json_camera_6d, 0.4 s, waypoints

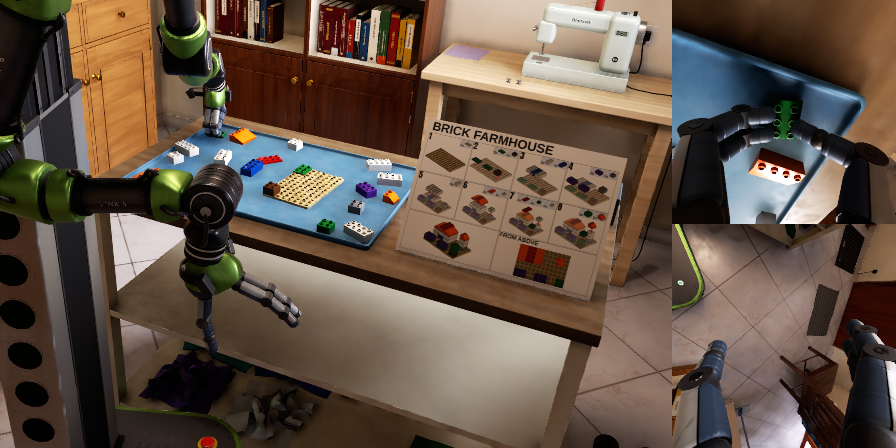R -133 165 1111, 45 80 40, 89 -36 -29, 126, tips 0 -75 146, 12 74 147, -12 74 147. L -346 -263 2064, -7 87 49, 16 -47 87, 15, tips 0 16 129, 12 -17 131, -12 -17 131. Base. Camera 817, 7 -87 -49
{"right": {"position": [-0.133, 0.165, 1.111], "rotation": [0.085, -0.480, 0.873, 0.887, -0.363, -0.286], "gripper": 0.126, "thumb": [0.000, -0.075, 0.146], "index": [0.012, 0.074, 0.147], "middle": [-0.012, 0.074, 0.147]}, "left": {"position": [-0.346, -0.263, 2.064], "rotation": [-0.984, -0.142, 0.108, 0.163, -0.473, 0.866], "gripper": 0.015, "thumb": [0.000, 0.016, 0.129], "index": [0.012, -0.017, 0.131], "middle": [-0.012, -0.017, 0.131]}, "base": [0.000, 0.000, 0.000]}

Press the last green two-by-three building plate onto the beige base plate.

{"right": {"position": [-0.133, 0.165, 1.110], "rotation": [0.086, -0.481, 0.872, 0.887, -0.362, -0.287], "gripper": 0.126, "thumb": [0.000, -0.075, 0.146], "index": [0.012, 0.074, 0.147], "middle": [-0.012, 0.074, 0.147]}, "left": {"position": [-0.342, -0.270, 2.055], "rotation": [-0.984, -0.141, 0.108, 0.163, -0.472, 0.867], "gripper": 0.000, "thumb": [0.000, 0.011, 0.126], "index": [0.012, -0.011, 0.128], "middle": [-0.012, -0.010, 0.128]}, "base": [0.000, 0.000, -0.001]}
